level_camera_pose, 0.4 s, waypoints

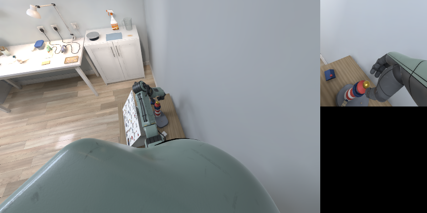R -25 758 545, 1 100 0, 85 -1 52, 45, tips 19 24 149, 31 88 150, 8 88 150, -13 48 80. Base. Head 35 58. Camera 1803, 0 85 53, 100 0 0
R494690386501600500585499552045t500500500i500500500m500500500r500500500 B500500500 E500500

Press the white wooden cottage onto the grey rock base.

R494690386501600500585499552074t500465500i492535500m499464449
